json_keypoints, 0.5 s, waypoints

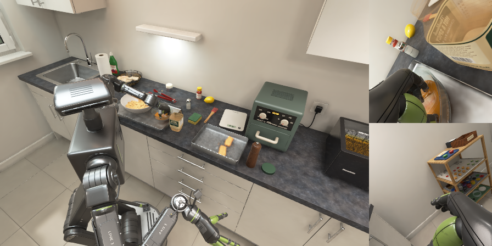R 487 -420 110, 90 -4 -43, -4 -100 0, 96, tips 15 -12 123, 21 106 124, 4 106 126, -13 107 121, -27 101 104. L 363 455 24, -6 19 -98, -94 -35 -1, 21, tips 15 -22 124, 15 -72 125, 6 -43 74, -10 -41 66, -21 -40 59. Base. Camera 233 -702 911, 18 75 -63, 97 -23 1
{"right": {"points": [378.5, -415.0, 161.6, 489.3, -361.7, 110.2, 484.2, -477.6, 110.1], "thumb": [15.3, -12.4, 123.0], "index": [20.9, 106.2, 124.0], "middle": [3.9, 106.3, 125.5], "ring": [-12.6, 106.7, 121.5], "little": [-27.3, 101.2, 103.9]}, "left": {"points": [370.4, 432.9, 141.8, 344.0, 448.2, 24.0, 382.0, 462.6, 24.4], "thumb": [14.7, -22.0, 124.4], "index": [14.9, -72.0, 125.5], "middle": [6.1, -43.3, 74.2], "ring": [-9.8, -40.6, 66.4], "little": [-21.2, -39.6, 59.1]}, "base": [0.0, 0.0, 0.000]}

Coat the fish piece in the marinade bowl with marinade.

{"right": {"points": [377.8, -415.7, 161.6, 488.7, -362.4, 110.2, 483.6, -478.3, 110.1], "thumb": [15.1, -13.0, 123.2], "index": [20.9, 106.4, 124.1], "middle": [3.8, 106.5, 125.5], "ring": [-12.5, 105.8, 121.5], "little": [-28.2, 104.3, 102.0]}, "left": {"points": [370.2, 431.9, 135.1, 353.2, 450.7, 17.4, 371.9, 457.8, 17.6], "thumb": [15.5, -38.0, 121.2], "index": [16.4, -56.9, 122.7], "middle": [6.1, -43.2, 71.2], "ring": [-9.8, -40.6, 62.4], "little": [-21.2, -39.6, 56.0]}, "base": [-0.2, 0.3, 0.000]}
